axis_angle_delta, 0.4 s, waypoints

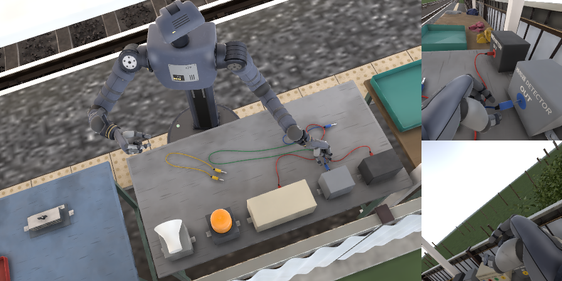R 498 -108 482, -11 99 -12, 97 13 20, 13, tips 15 27 125, 15 66 125, 6 44 74, -10 40 66, -22 39 60. L 417 644 45, 61 26 -75, 39 -92 0, 11, tips 15 -28 124, 15 -65 125, 7 -43 74, -10 -40 66, -22 -39 60. Base. Camera 1136 286 1930, -40 -9 -91, -3 100 -9

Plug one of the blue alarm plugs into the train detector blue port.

right position: 0.0 0.0 0.0; rotation: 0.00 -1.00 -0.08 0.2; gripper: 1.3; thumb: 0.0 0.0 0.0; index: 0.0 0.0 0.0; middle: 0.0 0.0 0.0; ring: 0.0 0.0 0.1; little: 0.0 0.0 0.1
left position: 0.2 0.2 -0.1; gripper: 0.2; thumb: 0.0 -0.6 0.0; index: 0.0 0.5 0.0; middle: 0.0 0.0 0.0; ring: 0.0 0.0 0.0; little: 0.0 0.0 0.0
base: 0.0 0.0 0.0
